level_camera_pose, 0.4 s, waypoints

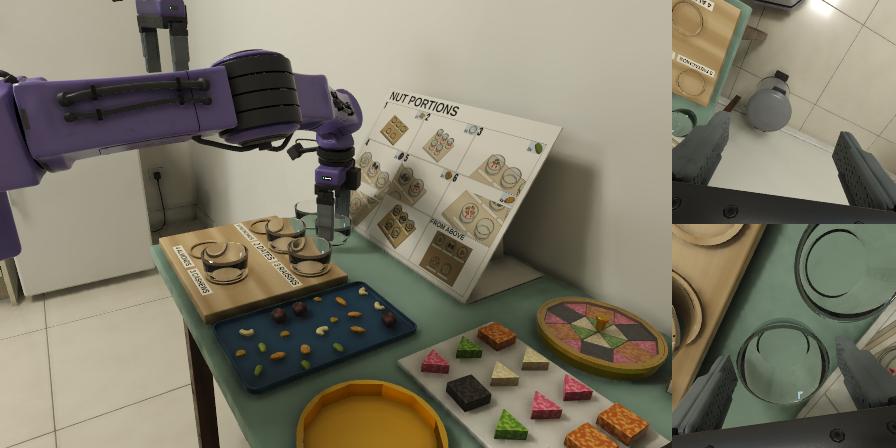R 7 377 851, 1 100 0, 31 0 95, 90. L -324 110 967, 0 100 0, -73 0 68, 94. Base. Camera 413, 1 41 91, 100 -3 0
R502594463501600500531500595090 L419527492500600500427500568094 B500500500

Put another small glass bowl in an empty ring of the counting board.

R502594463501600500531500595069
